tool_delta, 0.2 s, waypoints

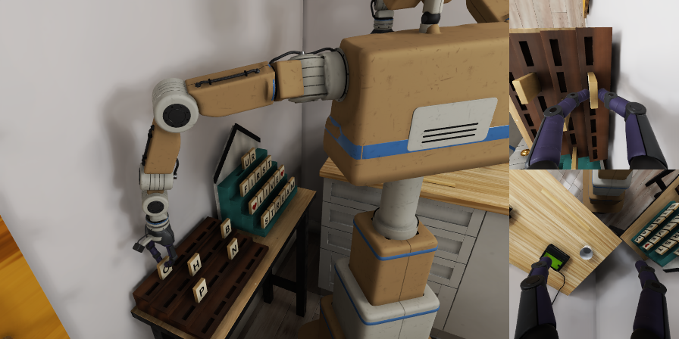R 411 342 1194, 0 100 0, -98 0 -18, 126, tips 0 -74 146, 0 74 147. L -314 722 715, -12 99 6, -88 -14 46, 9, tips 0 12 147, 0 -13 147. Base. Camera 1646, -3 51 86, 100 6 0

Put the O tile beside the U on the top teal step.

R500500500500500500500 L498504462499499500491t500490495i500516492 B500500499
